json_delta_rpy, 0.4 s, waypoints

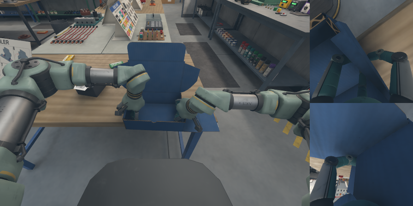R 505 -119 7, 50 16 -85, 2 98 20, 0, tips 0 -10 130, 3 5 132, -7 5 133. L 490 111 6, 8 20 -98, 5 98 20, 7, tips 0 24 131, 3 0 132, -7 0 132. Base. Head 0 46. Camera 103 0 491, 69 0 -72, 0 -100 0

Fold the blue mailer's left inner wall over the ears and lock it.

{"right": {"position": {"x": 0.1, "y": -1.6, "z": -12.1}, "rotation": {"roll": -0.4, "pitch": -1.0, "yaw": -0.2}, "grip": 0.02, "thumb": {"thumb_x": 0.0, "thumb_y": 11.9, "thumb_z": -7.9}, "index": {"index_x": -14.0, "index_y": -12.0, "index_z": -18.0}, "middle": {"middle_x": 17.0, "middle_y": -12.0, "middle_z": -18.0}}, "left": {"position": {"x": 0.9, "y": -0.3, "z": -0.3}, "rotation": {"roll": 0.0, "pitch": 0.1, "yaw": 0.0}, "grip": 0.01, "thumb": {"thumb_x": 0.0, "thumb_y": -3.3, "thumb_z": -0.6}, "index": {"index_x": -3.9, "index_y": 2.6, "index_z": -3.4}, "middle": {"middle_x": 4.0, "middle_y": 1.6, "middle_z": -2.5}}}
